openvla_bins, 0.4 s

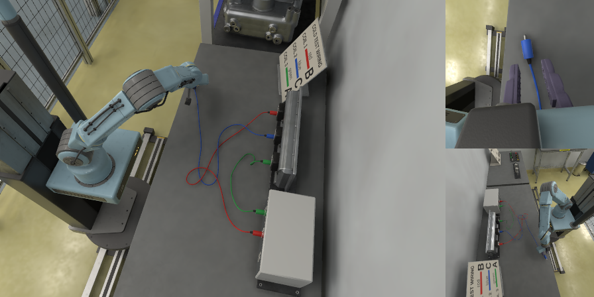R -144 -294 1342, -8 -4 100, 99 -11 7, 28. Base. Camera 1061, 0 -51 -86

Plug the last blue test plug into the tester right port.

128 123 143 128 127 126 101 128 128 128
